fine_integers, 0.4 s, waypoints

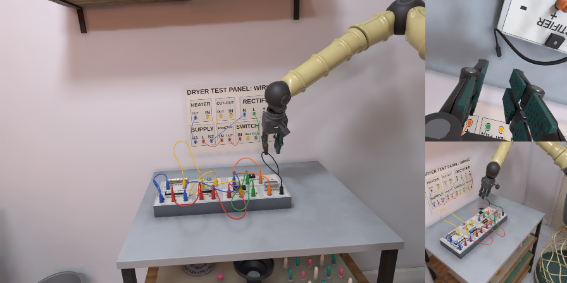R 709 -271 149, 28 -28 -92, 71 70 0, 33. Camera 176 597 499, 66 -68 -30, -73 -68 -6
70891,-27080,14865,10682,25444,-2179,3296

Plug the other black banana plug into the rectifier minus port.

73343,-29204,7608,4826,26006,-1177,3297
